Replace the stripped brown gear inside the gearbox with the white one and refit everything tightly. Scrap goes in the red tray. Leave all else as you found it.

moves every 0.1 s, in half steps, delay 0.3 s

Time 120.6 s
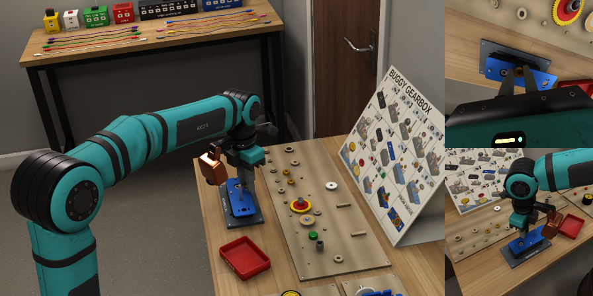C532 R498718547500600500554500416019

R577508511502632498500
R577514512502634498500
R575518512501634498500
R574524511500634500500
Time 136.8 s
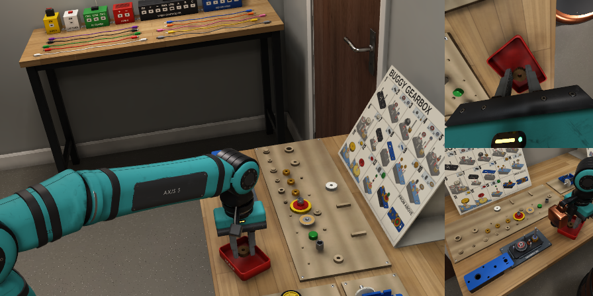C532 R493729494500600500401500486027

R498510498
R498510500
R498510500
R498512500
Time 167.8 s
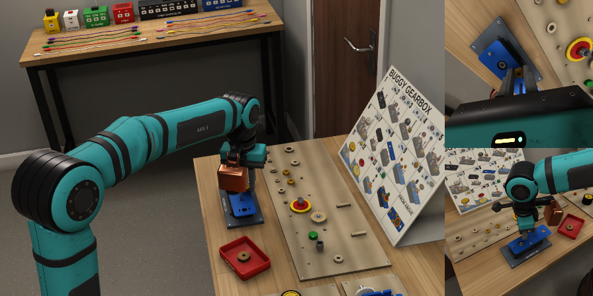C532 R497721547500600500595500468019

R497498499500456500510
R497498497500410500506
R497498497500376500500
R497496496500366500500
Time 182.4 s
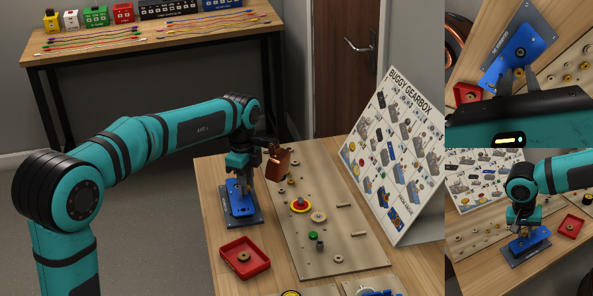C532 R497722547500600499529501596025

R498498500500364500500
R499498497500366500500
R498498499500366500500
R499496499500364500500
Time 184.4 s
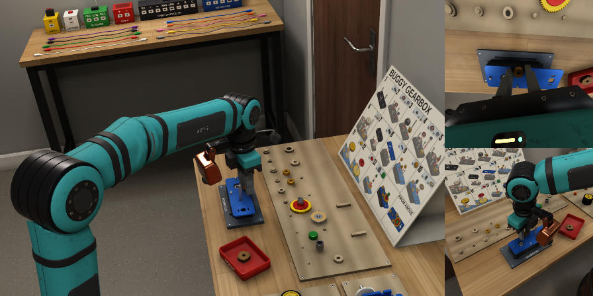C532 R497722547500600500549500413024

R498498499500634500500
R499498498500636500500
R498498498500636500500
R498498498500636500500
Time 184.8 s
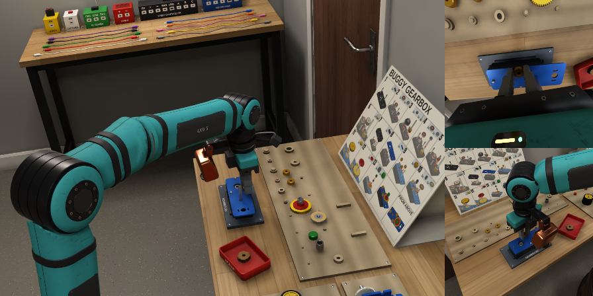C532 R497722547500600500515500401020

R499498498500636500500
R499498498500634500500
R499498499499634499500
R498498499498636499500
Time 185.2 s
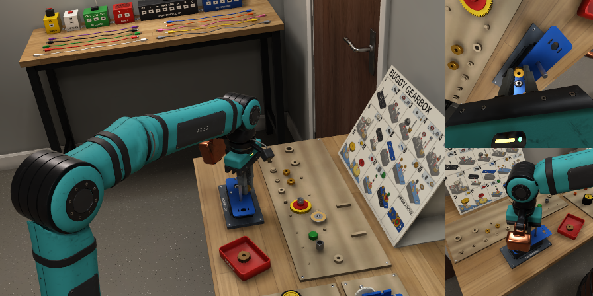C532 R497722547500600500431500428020

R499498497501636498500
R498498498500636498500
R498498498500636498500
R498498498500636500500
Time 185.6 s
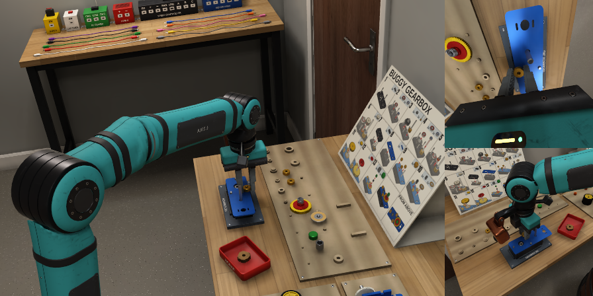C532 R497722547500600499400500500020

R497498499500636500500
R499498498500636500500
R497498497500636500500
R497498498500636500500
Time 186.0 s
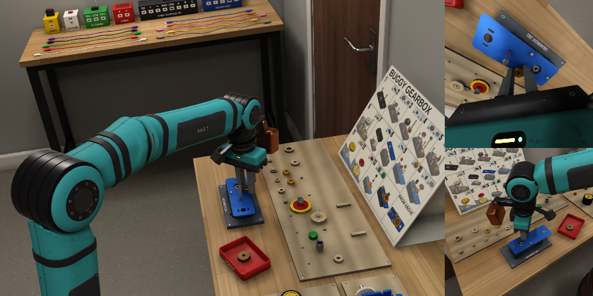C532 R497722547500600500424500566020

R498498499498636499500
R498498498498634500500
R498498498500634500500
R498498499499636498500
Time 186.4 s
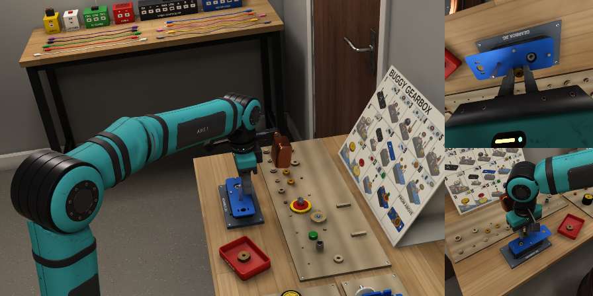C532 R497722547500600500496500600020

R497498499500636500500
R497498500500636500500
R498498499500636500500
R498498499500636500500
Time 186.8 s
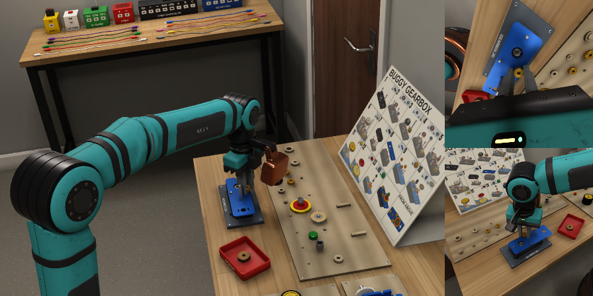C532 R497722547500600500569500572020

R498498499500632500500
R498498498500600500500
R498498498
R498498499500520500500
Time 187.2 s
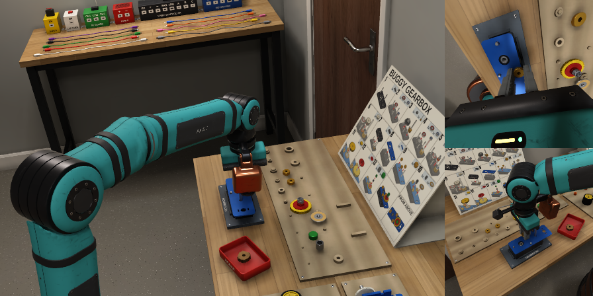C532 R497722547500600500600500499020

hold
hold
hold
R497498499500456500510
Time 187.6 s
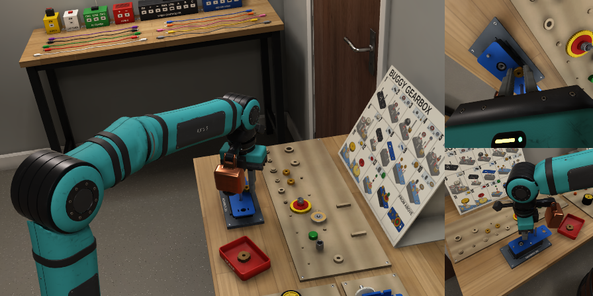C532 R497722547500600500594500466020

R497498499500410500506
R498498499500376500500
R500498498500366500500
R500498498500366500500
R499498498500366500500
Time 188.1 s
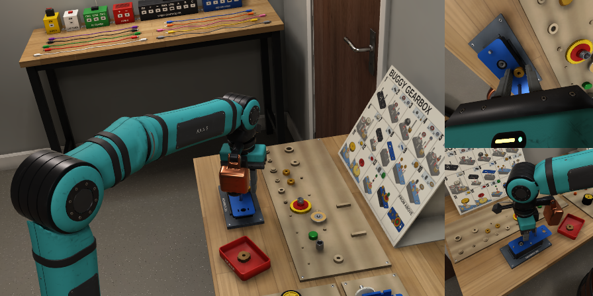C532 R497722547500600500600500497026

R498496499500364500500
R498496499500364500500
R499496498500364500500
R497498499500366500500
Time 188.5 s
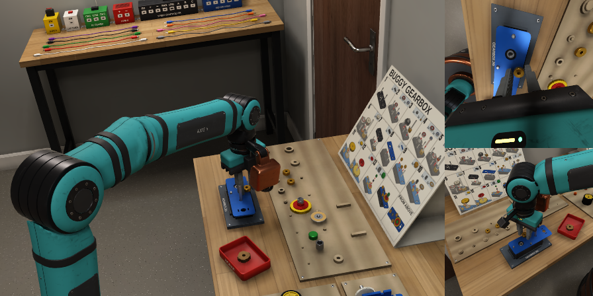C532 R497722547500600500572500569026

R498498499500366500500
R498498498500364500500
R498498498500364500500
R499498497502364501500
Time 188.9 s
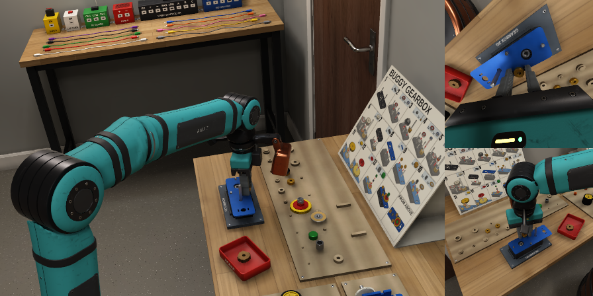C532 R497722547500600499499501600026

R498498499502366501500
R498496499500366500500
R500496500500364500500
R499498498500364500500
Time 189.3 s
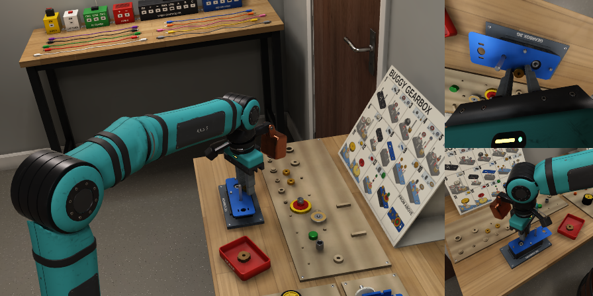C532 R497722547500600499434501575026

R500498498500364500500
R498498498500366500500
R498496500500366500500
R498498499499364502500
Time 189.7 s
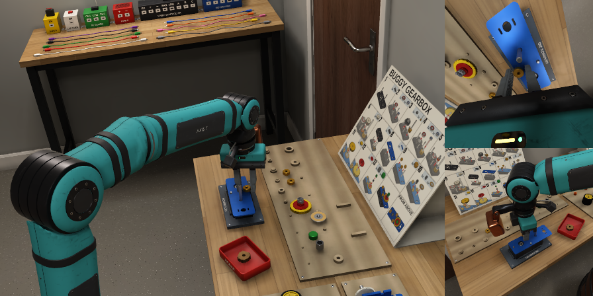C532 R497722547500600500400500504026

R498498499499374502474
R499498499500446500500
R499498498500532500500
R499498498500598500500
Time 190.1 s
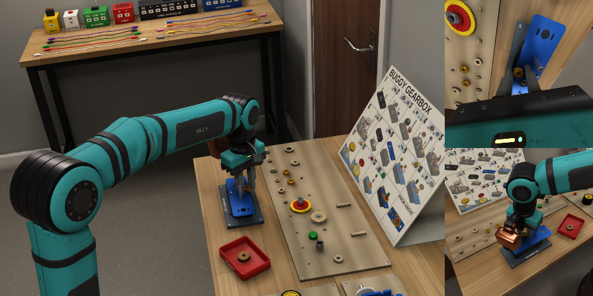C532 R497722547501600500428500431026

R499498498500626500500
R499498499500634500500
R498498499500636500500
R499498497500634500500
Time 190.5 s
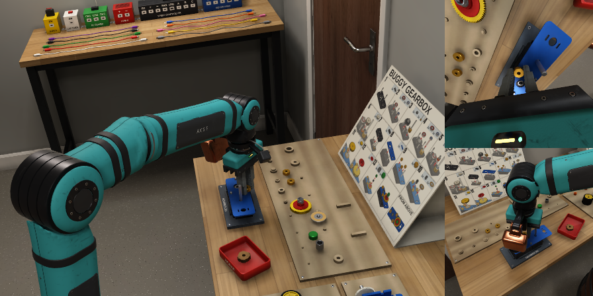C532 R497722547500600500430500428019

R498498498500634500500
R498498498500634498500
R498498498500634498500
R497498499499634498500
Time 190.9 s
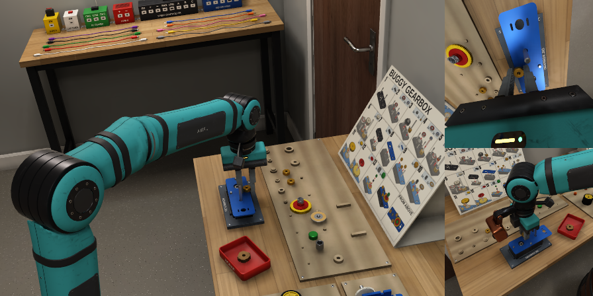C532 R497722547500600500400500500019

R498498497500634500500
R497498497500634500500
R497498498500634500500
R498498499500634500500
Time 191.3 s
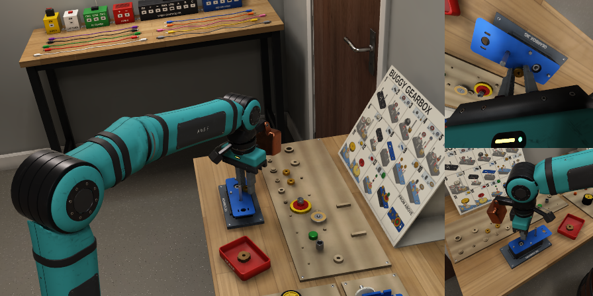C532 R497722547500600500431500572019

R498498498500634500500
R498498498500636500500
R498496499498636500500
R497496499497636499500
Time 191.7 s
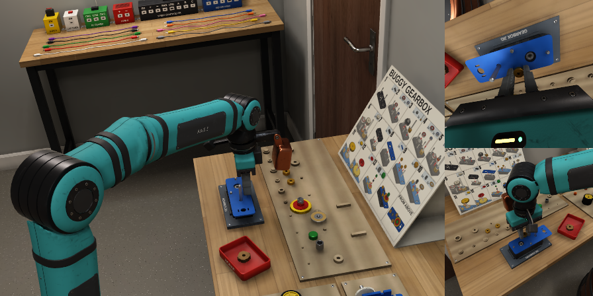C532 R497722547500600500513500599020

R499496498499624498500
R499498499500586500500
hold
hold
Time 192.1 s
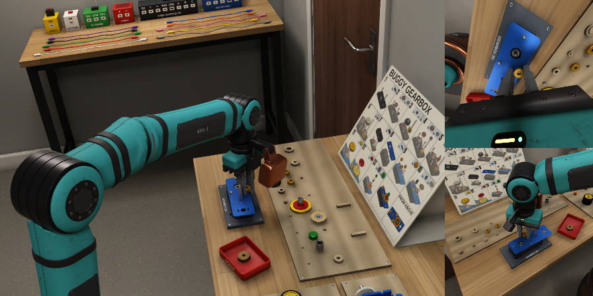C532 R497722547500600500574500567020

R498498499500504500500
hold
hold
R499498497500500500510
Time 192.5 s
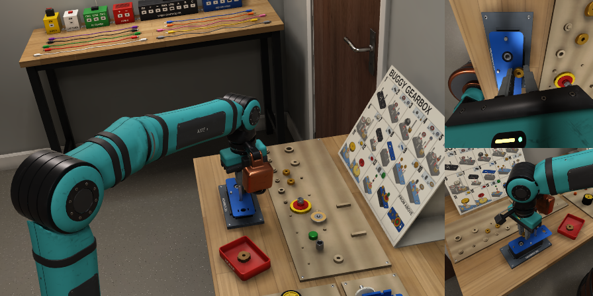C532 R497722547500600500594500535020

R499498497500500500507
hold
R498486499500484500500
R498470499500456500500
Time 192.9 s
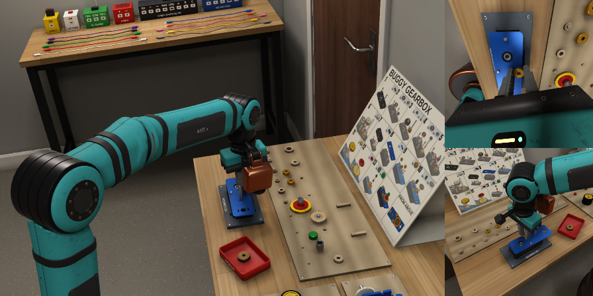C532 R497722547500600500594500535027

R498448499500422500500
R498432499500392500500
R510436506500380500500
R526456516500380500500
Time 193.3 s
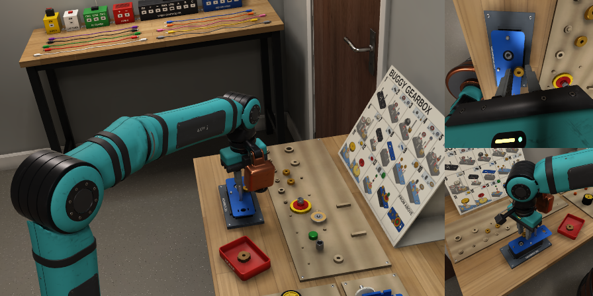C532 R497720547500600500590500543027

R544486525500382500500
R554512531500378500500
R558526533500374500503
R558532534502370500500
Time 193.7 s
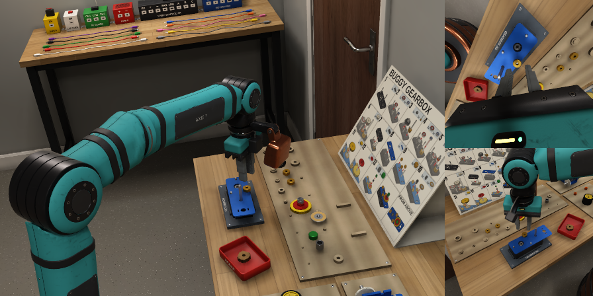C532 R499711548500600500545500589027

R557534533502370500500
R557534533502370501500
R559534535500370500500
R560536534500368500500
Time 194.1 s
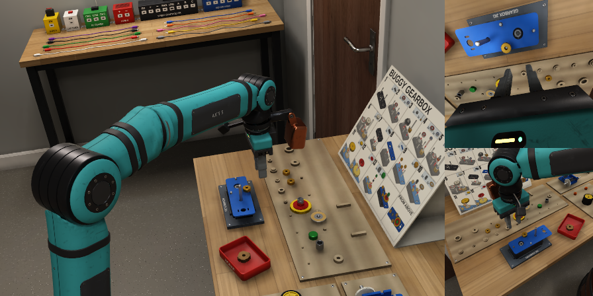C532 R508714554500600499472501596030

R558534534502370499500
R552530531502384499500
R542524524500404500500
R526514514500438500500
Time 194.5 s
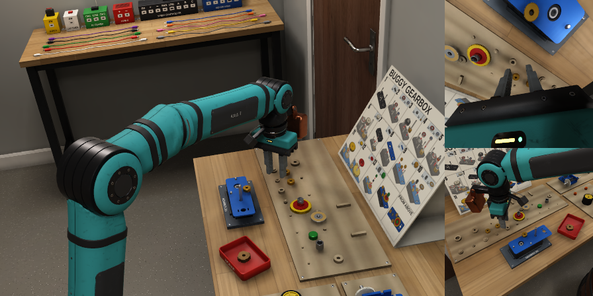C532 R520721561500600499408500540030

R512506506500468500500
hold
hold
R498498500
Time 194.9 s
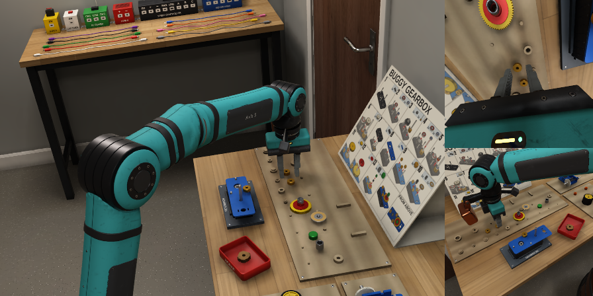C532 R527726565500600499401500488030

hold
R498504500
R498514500
R498526500
R498534500
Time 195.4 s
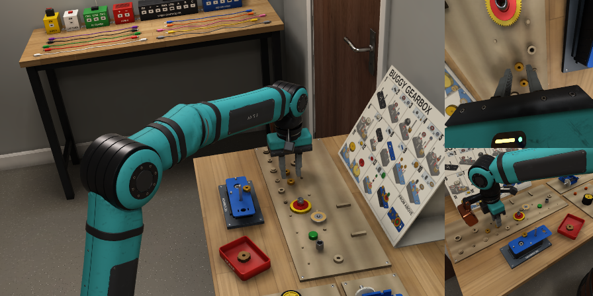C532 R527726565500600500401500486030

R498530500
R498518500
hold
hold
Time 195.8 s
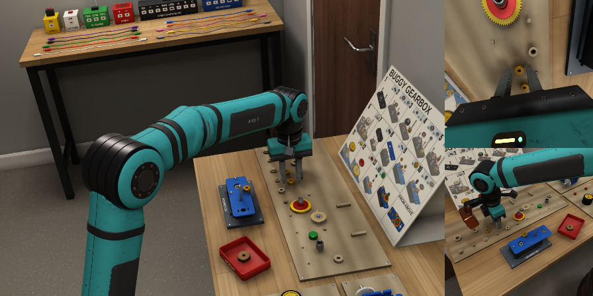C532 R527731565500600500401500486030

hold
R498498500500500500470
R496494499
R494482497
R489466494500492500500
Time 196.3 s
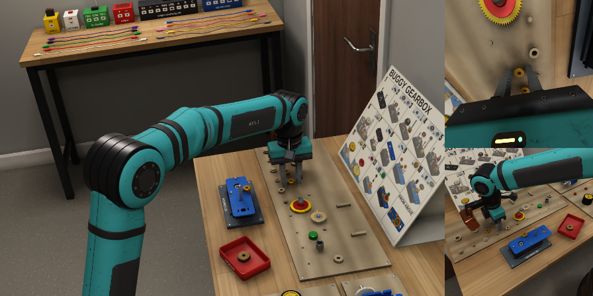C532 R527732565500600500401500486030

R468446483502456498500
R443434473502416500500
R419430460500386500500
R405434456500372500500
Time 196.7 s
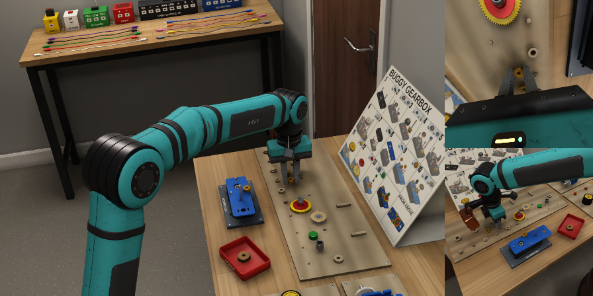C532 R527730565500600500401500485019

R400440452498368499500
R398442452500366500500
R396446450498366501500
R397452449498370501500
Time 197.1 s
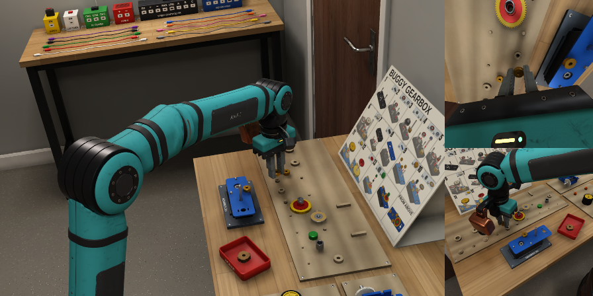C532 R515720559500600500426501433019

R405466455498382500500
R418484461498398500500
R443516474498410502500
R467542484499418502500
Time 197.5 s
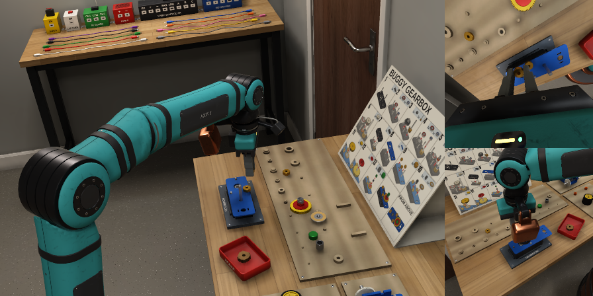C532 R498710551501600501496501400019

R484552491499430502500
R493546496500446500500
R497528498500466500500
R498512499
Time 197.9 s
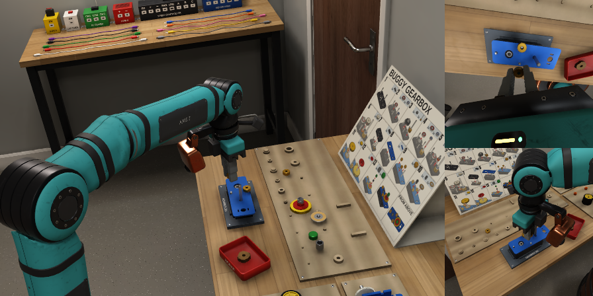C532 R487712546500600500551500414019

hold
hold
hold
R500500497
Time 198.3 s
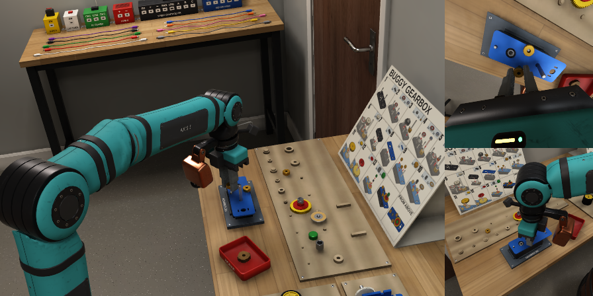C532 R486718546500600500571500430019

R500502497
R500506497
R499506499
R499508499
R499508499
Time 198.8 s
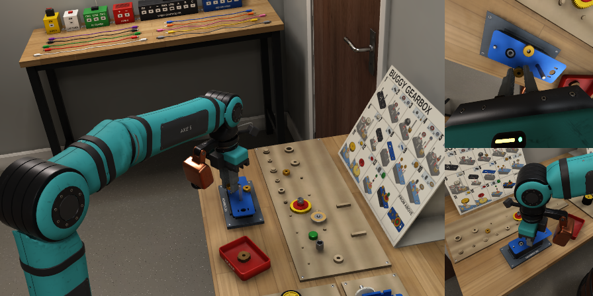C532 R486719545500600500571500430019

R499508499
R499508499
R499508499
R499510499
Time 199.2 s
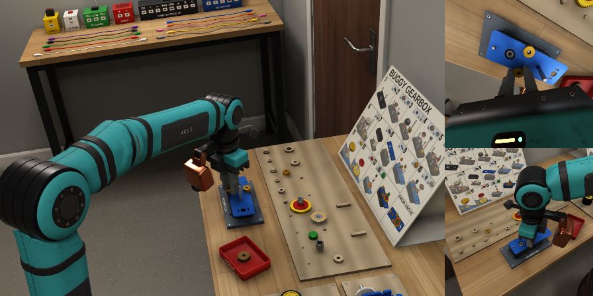C532 R486720545500600500571500430019

R499498499
hold
hold
hold
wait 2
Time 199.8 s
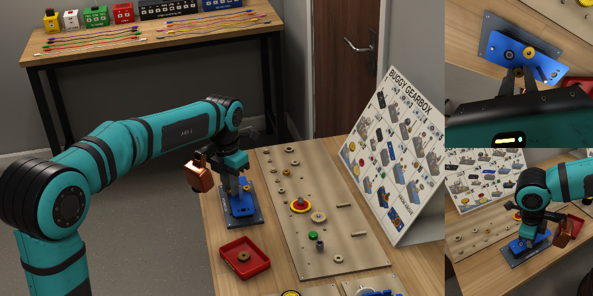C532 R486721545500600500571500430019

R499496499500544500500
R499496499500590500500
R499496499500624500500
R498496499500632500500
R501496498500634500500
R500496498500636500500
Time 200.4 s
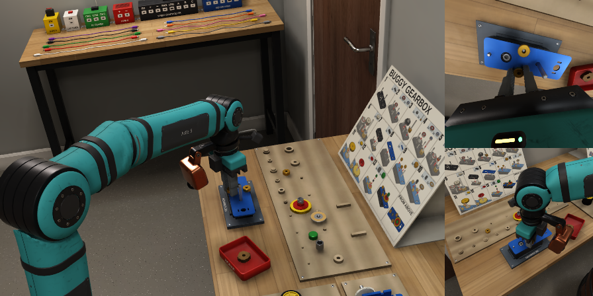C532 R486721545500600500546500411019

R500496498500636500500
R500496498500636498500
R499496498499636498500
R499496498502636499500
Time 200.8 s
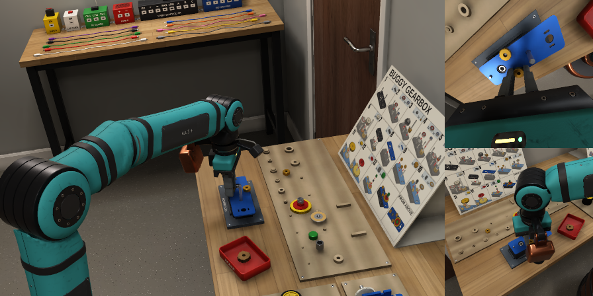C532 R486721545500600500459500409019

R499496499501636499500
R498496499501636498500
R499496497500636500500
R498496498500636500500
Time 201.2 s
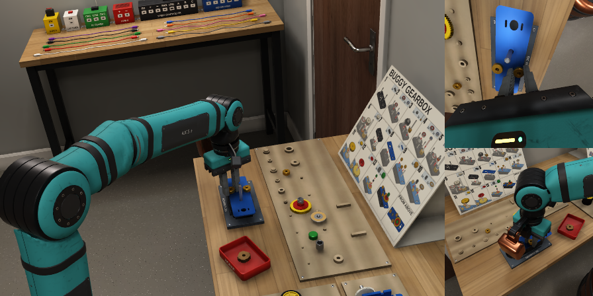C532 R486721545500600500409500458019

R498496498500634500500
R498496499499634498500
R496496497500636500500
R496496498500636500500
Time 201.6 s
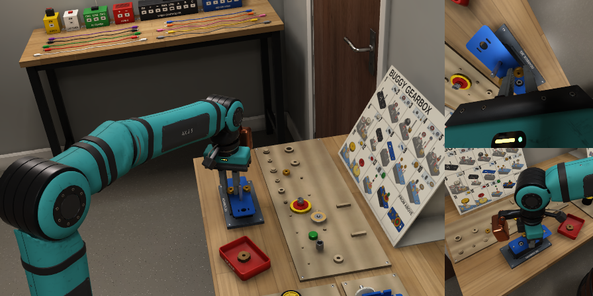C532 R486721545500600500407500537019

R498496499500636500500
R498496499500636500500
R498496499500636500500
R498496500500636500500
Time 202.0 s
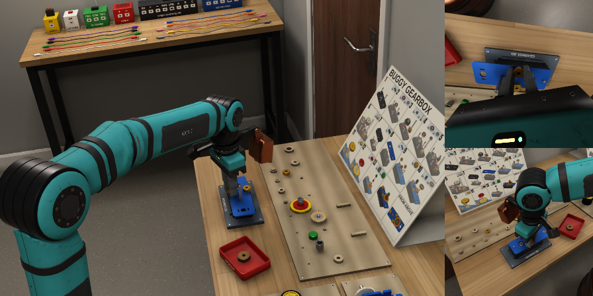C532 R486721545500600500463500593019

R498496498500636500500
R497496499500636500500
R497496499500636500500
R497496500500634500500
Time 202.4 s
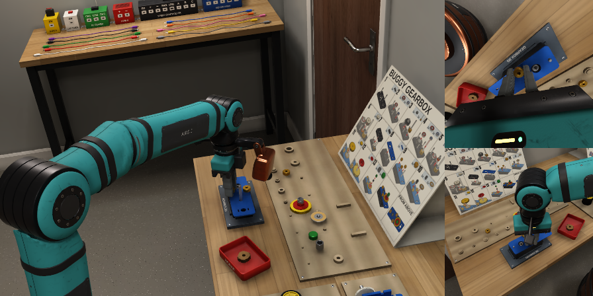C532 R486721545500600500542500591019

R497496500500634500500
R498496499500636500500
R498496500500616500500
R498496500500574500500
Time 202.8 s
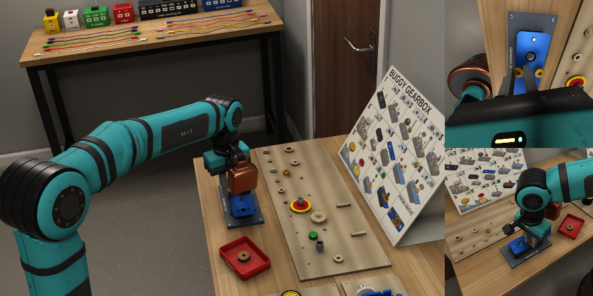C532 R486721545500600500595500533019

hold
hold
hold
hold
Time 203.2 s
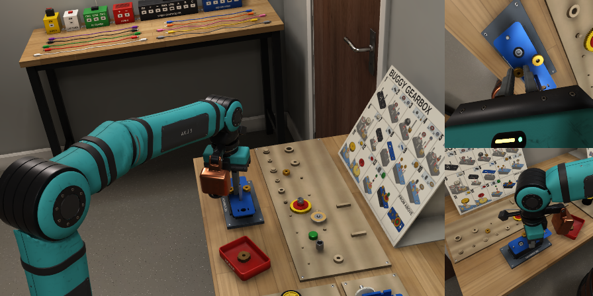C532 R486721545500600500596500471019

R498496501500454500510
R498496501500410500506
R500496500500376500500
R500498498500366500500
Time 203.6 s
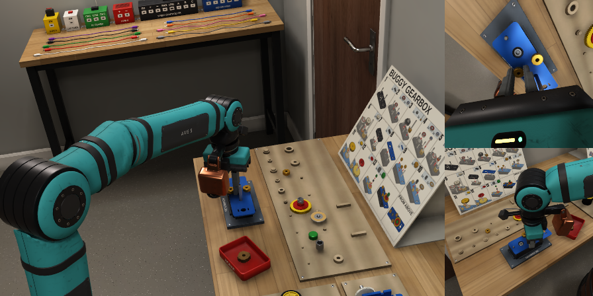C532 R486721546500600500597500476029

R498498498500364500500
R499498497500364500500
R498498499500364500500
R498498499500364500500
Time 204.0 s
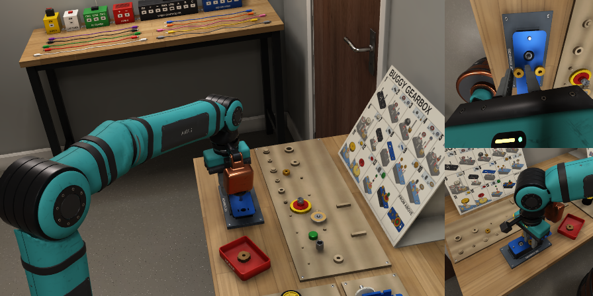C532 R486721546500600500587500550025

R499498498500364500500
R499496498500364500500
R500496498502364500500
R498498498502364500500
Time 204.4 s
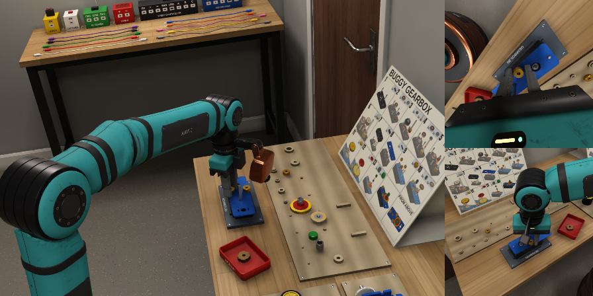C532 R486721546500600500533500594025

R498498498500366500500
R498498499500366500500
R498498499500364500500
R499498499500364500500
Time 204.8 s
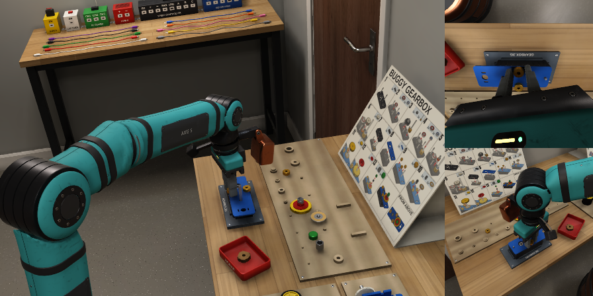C532 R486721546500600500454500589025

R499498498500364500500
R499498498500364500500
R500498498500364500500
R500496498500364500500
